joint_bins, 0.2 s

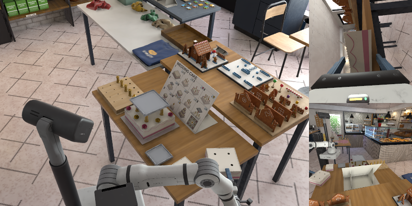R joints 109 70 86 84 92 -67, 93 -588 31, 98 -22 -2, -2 1 -100, 95. Torso joints 495. Base. Camera -675 13 1330, 73 -20 -66, -26 -97 1

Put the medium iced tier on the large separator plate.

122 128 129 133 126 128 221 128 128 128 128
